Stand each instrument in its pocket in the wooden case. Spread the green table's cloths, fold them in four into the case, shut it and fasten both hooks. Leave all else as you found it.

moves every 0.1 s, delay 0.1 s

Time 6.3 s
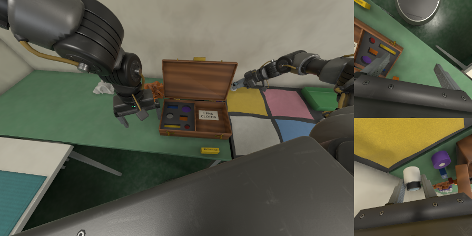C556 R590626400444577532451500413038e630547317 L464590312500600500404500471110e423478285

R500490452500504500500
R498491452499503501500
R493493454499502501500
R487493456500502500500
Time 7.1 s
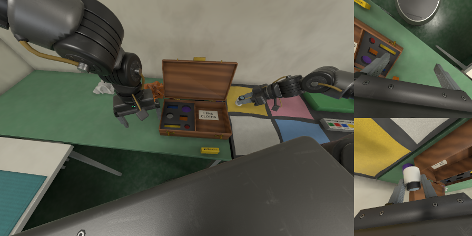C556 R582620364448577537443501418038e647549285 L464590312500600500404500471110e423479286

R459498473
R458498475
R456499482
R453500490
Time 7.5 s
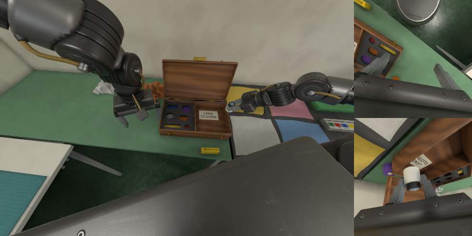C556 R565619353448577537443501418039e646548287 L464590312500600500404500471110e423478286

R451501497e479494547
R451501501e473493551
R451500501e468493552
R451501500e462494551
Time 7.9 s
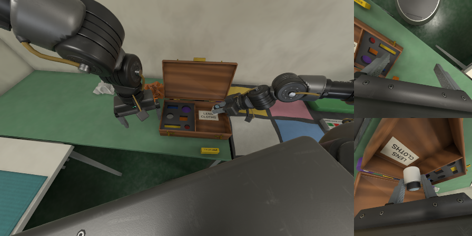C556 R545620350447577537443500418039e638547305 L464591312500600500404500471110e423479286

R451500500
R451500501
R451500502
R451500501
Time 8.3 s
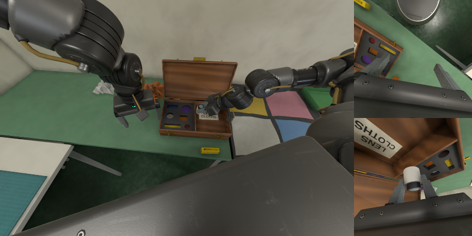C556 R524620351447577537443500418039e620544327 L464590312500600500404500471110e423479286

R451501500
R451500501e442493532
R451501501e440492528
R453503502e443494521
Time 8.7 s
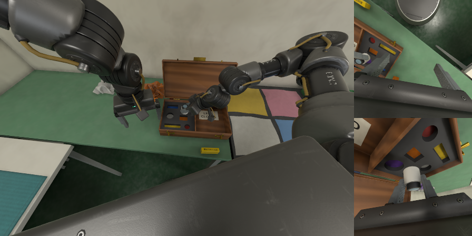C556 R503621351447577537443500418039e597543342 L464590312500600500404500471110e423479286

R461509501
R471515501
R485517500
R496516500
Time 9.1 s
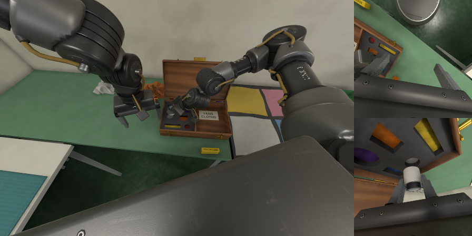C556 R486625352448577537443500418039e577544349 L465591312500600500404500471110e423479286

R501510500
hold
hold
hold
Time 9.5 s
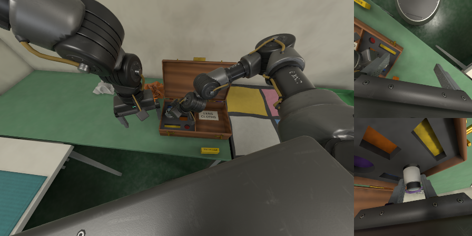C556 R485629352447577537443500418039e576548349 L464591312500600500404500471110e423479286

R500500499
R500502498
R500503498
R500504499
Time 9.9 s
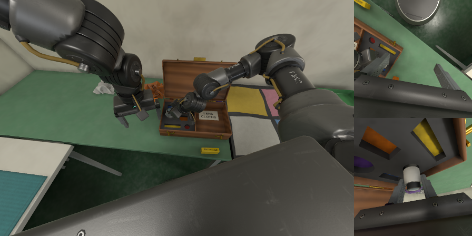C556 R485629352447577537443500418039e576549349 L464591312500600500404500471110e423479286

R500505499
R500505499
R500505500
R500506500
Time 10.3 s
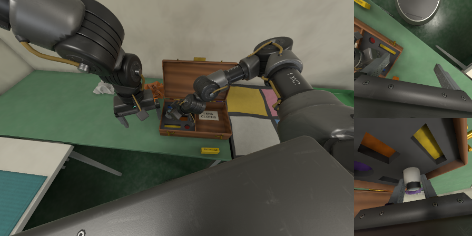C556 R485631352447577537443500418039e576551349 L464591312500600500404500471110e423479286

R501505499
R500504499
R500503500
R500502500
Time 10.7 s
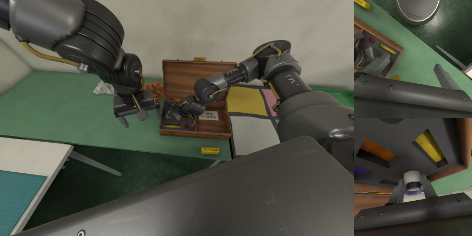C556 R485634352447577537443500418039e577553349 L464591312500600500404500471110e423479286

R500502500
R500502500
hold
hold
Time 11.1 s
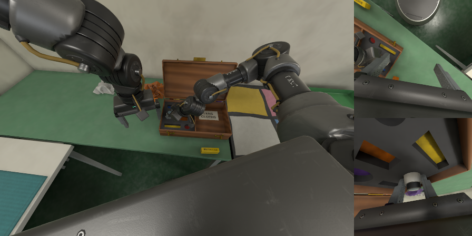C556 R485634352447577537443500418039e577554349 L464591312500600500404500471110e423479286

R500500500
hold
hold
hold
R500500500500500500519
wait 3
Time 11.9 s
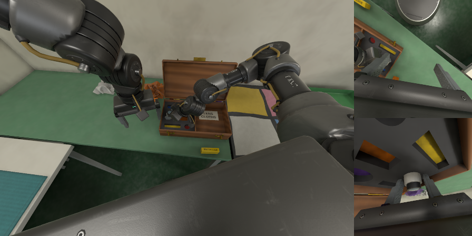C556 R485634352447577537443500418056e577554349 L464591312500600500404500471110e423479286

hold
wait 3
R502494498500500500514
R505488496
R510479495500499500500
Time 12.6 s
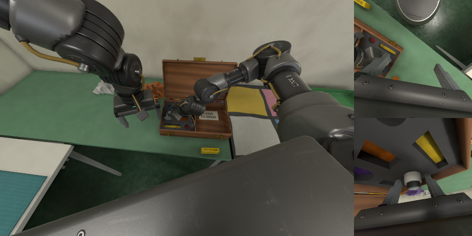C556 R486633351447577537443500418064e577553349 L464591312500600500404500471110e423479286

R515474494
R527475495500499500500
R539481498500498500500e548487484
R546487501501498501500e559494476
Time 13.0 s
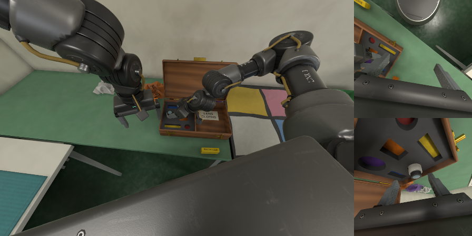C556 R495623349447577536444500417072e585546347 L465591312500600500404500471110e423479286

R548491502501497501500
R549494502500497501500
R548493502500497501500
R548494502500497501500
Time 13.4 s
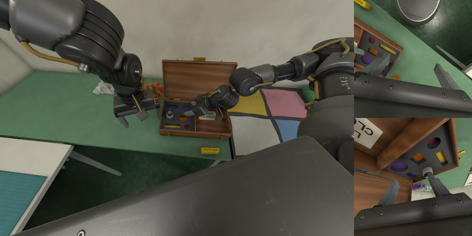C556 R515619350444576534448500415072e610545335 L464591312500600500404500471110e423479286

R547494502500497501500
R548495504501496501500
R548497505501495501500
R547500506500493501500
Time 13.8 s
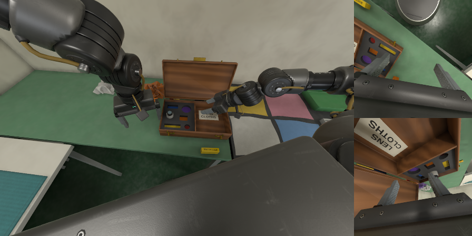C556 R535617351441574532453500412072e632546315 L464591312500600500404500471110e423479286

R547501507500492501500
R547502508500491501500
R547503508500491501500
R547502507500491502500
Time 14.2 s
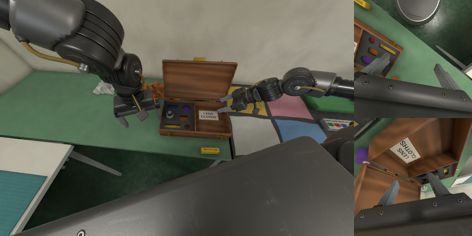C556 R556618354437573525464500407072e642548297 L464591312500600500404500471110e423479286

R548502507501491502500
R547502507501491501500
R546503509500491501500
R543505514500489501500
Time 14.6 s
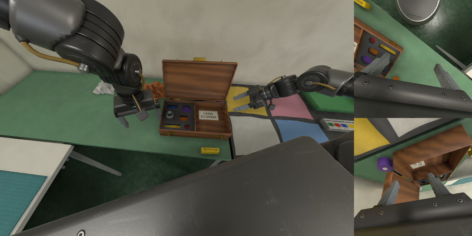C556 R576618357432571516477500403072e645548289 L464591312500600500404500471110e423479286

R538508521500487501500
R529511529500485501500e477495547
R520514534499484501500
R515514537500483501500
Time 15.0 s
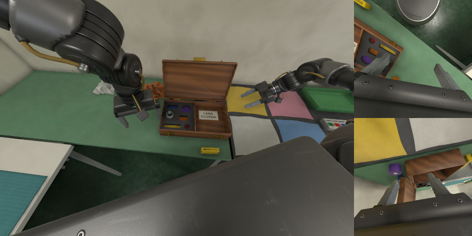C556 R591622366428569503496500400072e641547300 L464591312500600500404500471110e423479286

R512516535500484501500
R504517535500484501500
R494518534500484501500
R477519528500485500500
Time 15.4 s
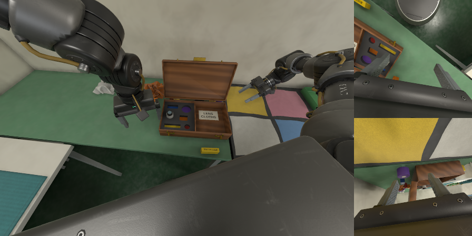C556 R595628381427567486519500402072e617549329 L464591312500600500404500471110e423479286

R463520519500488499500
R461518513500491499500
R466515510500492499500
R474512508500494499500
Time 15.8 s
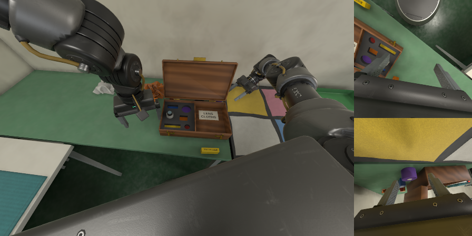C556 R582635389431567473536500407072e596563341 L464591312500600500404500471110e423479286

R482509507500496500500e485513502
R490505504e495507500
Re498503500
hold
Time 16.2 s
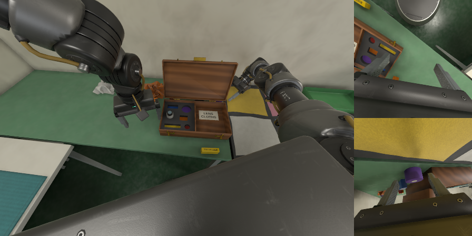C556 R576639391432567470541500409072e589569343 L464591312500600500404500471110e423479286

hold
R496501499
R492503498
R487505495
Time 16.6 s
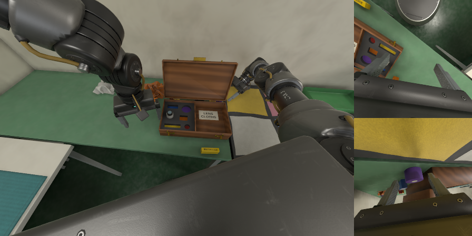C556 R575639391432567470540500409072e588569343 L464591312500600500404500471110e423479286

R484506493
R482506492
R482506492501501500500
R485505494
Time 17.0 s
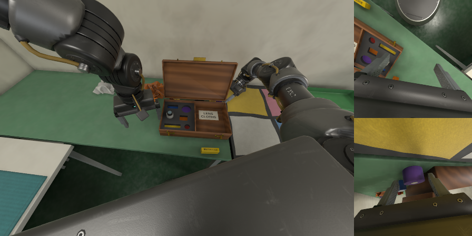C556 R568642388432567470540500408072e590564344 L464591312500600500404500471110e423479286

R490503496
R495502498
hold
hold
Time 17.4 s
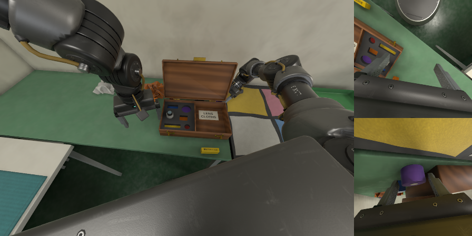C556 R564643387432567471539501408072e592562343 L464591312500600500404500471110e423479286

R500500499499500500460
R500501498499499500460
R500501498499499500460
R500500499500500500460
R500499500500500500460
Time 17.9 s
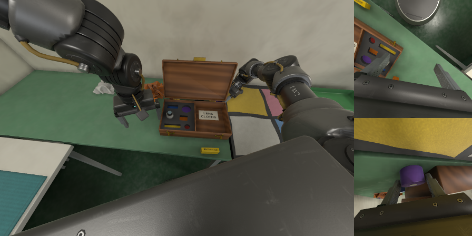C556 R564643386432567470540500408055e591563343 L464591312500600500404500471110e423479286

R500499500500500500490
R499500500500500500490
R499499500500500500490
hold
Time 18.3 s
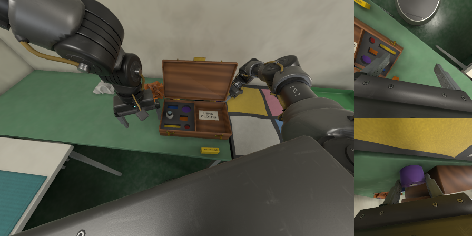C556 R564643386432567470540500408055e591563343 L464591312500600500404500471110e423479286

R500499500
hold
R501499500
R504495501500501500500
R510491503
R520491505500503500500
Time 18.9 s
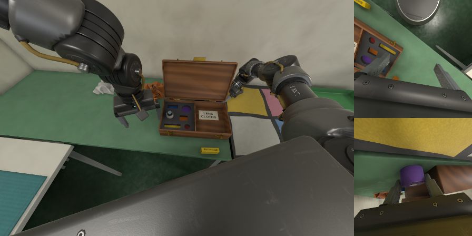C556 R565643386432567470540500408055e592562343 L464591312500600500404500471110e423479286

R528491505500505500500
R532489501500509500500
R531487496500513500500
R528486491500516500500
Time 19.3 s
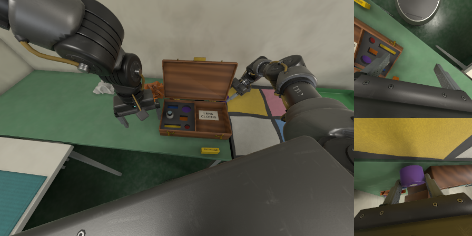C556 R575639388430567475533499405055e596561341 L464591312500600500404500471110e423479285

R523485487500517500500
R517483482500516500500
R511481476500516500500
R505477469500516500500
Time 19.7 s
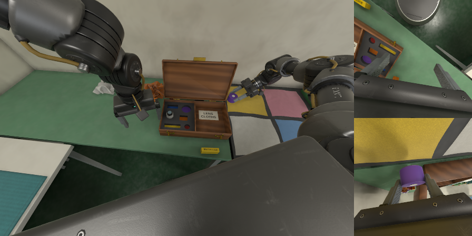C556 R585633383426567493509499400055e618554328 L464591312500600500404500471110e423479286

R500474464500516500500
R492475463500515501500
R483479465500514501500
R470486471500512501500
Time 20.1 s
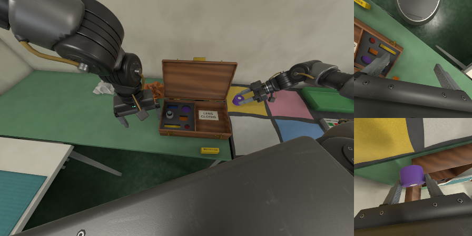C556 R585623369427568510486500401055e640551301 L464590312500600500404500471110e423479286

R460493477500509501500
R456498480499508501500
R455498482500507501500
R455499485500506501500
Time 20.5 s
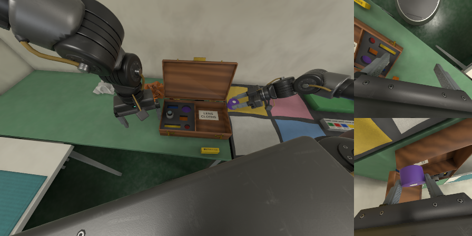C556 R571619359430568522470500404055e645548290 L464591312500600500404500471110e423479286

R453499490500506501500
R452500499500504501500
R452501506500502500500
R453501509499502500500e479507539
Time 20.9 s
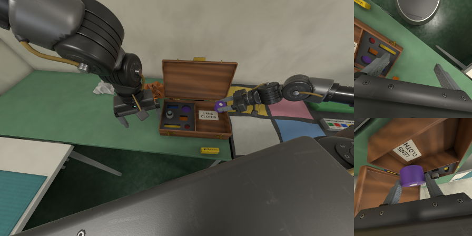C556 R551619355431567528463500407055e642551296 L464590312500600500404500471110e423479286

R453500509e475507540
R453499509501501500500e473509538
R452501508500502500500e470511538
R453502509e467510537
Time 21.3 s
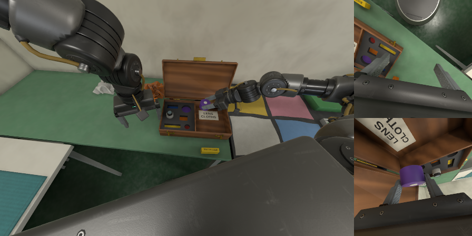C556 R531620359432567529461500408055e632555313 L464591312500600500404500471110e423479286

R455505509500501500500e466511534
R463510509e470510527
R473516507
R487518504
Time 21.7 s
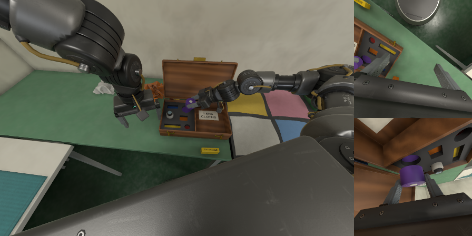C556 R513622363432567530459499409055e619559327 L464591312500600500404500471110e423479286

R497516501
R501509500
hold
hold
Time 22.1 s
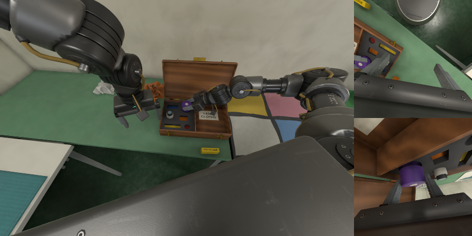C556 R509629364432567530459499409055e615563329 L464591312500600500404500471110e423479286

hold
R500500499
R500502499
R500503499
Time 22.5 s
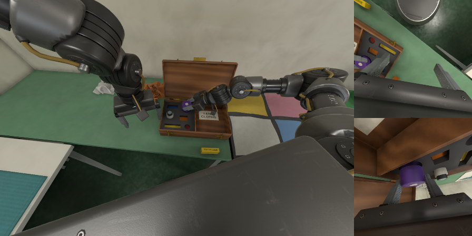C556 R509629364432567530459499409055e615563329 L464591312500600500404500471110e423479286

R500504499
R500505499
R499505500
R499505500
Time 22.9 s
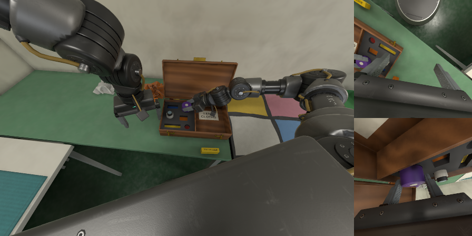C556 R509631364432567530459499409055e615564329 L464591312500600500404500471110e423479286

R500505500
R501505499
R500504499
R500503500
